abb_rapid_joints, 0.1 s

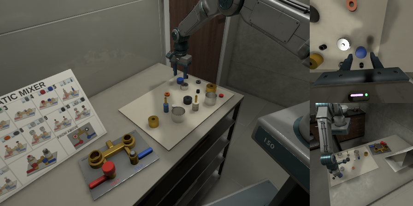R joints 81 67 -1 61 1 51 -112, 161 -659 59, 0 -1 -100, 51 -86 1, 54. Torso joints 606. Base. Camera 542 142 571, -21 -76 -62, -94 32 -8
MoveAbsJ [81.1,67.3,-0.6,60.6,0.9,51.5,-112.3], vmax, fine, tool0;
g_MoveTo 54.0;
Set_torso [605.6];
Set_base [0.0,0.0,0.0];

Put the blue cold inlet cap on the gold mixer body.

MoveAbsJ [81.1,69.3,-0.5,60.3,0.9,49.9,-112.1], vmax, fine, tool0;
